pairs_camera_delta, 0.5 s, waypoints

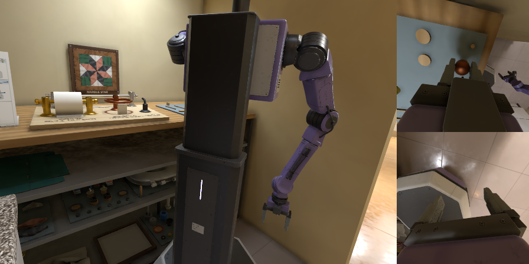R 366 440 995, -7 96 27, 90 18 -40, 94. L 243 -200 1387, 7 93 37, 63 25 -73, 37. Base. Camera 1082, 7 -96 -27

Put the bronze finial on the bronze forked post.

R: position x=+0 y=+0 z=+0 | L: position x=-88 y=-10 z=-22 rotation rx=+2.5 ry=-32.9 rz=-9.3 grip=-37 | base forward=+0 left=+0 turn_left=+0.0
